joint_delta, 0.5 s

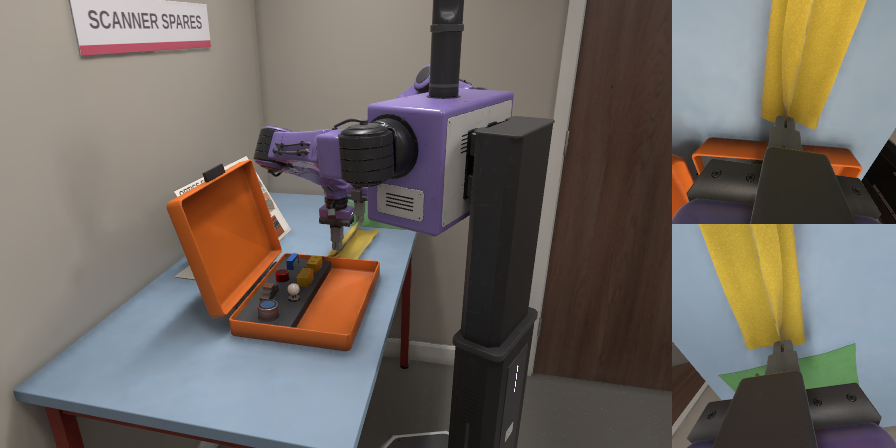R joints 111 37 24 89 -52 -47 -67, 515 -321 852, 1 0 -100, 94 34 0, 2. L joints 86 -4 63 77 -67 -75 32, 429 -93 853, 0 0 -100, -94 -34 0, 2. Torso joints 830. Base. Camera -454 955 1453, 60 -71 -36, -77 -64 -2

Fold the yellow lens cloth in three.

R493528457556414573526510 L475460462513459542553515 B500500500
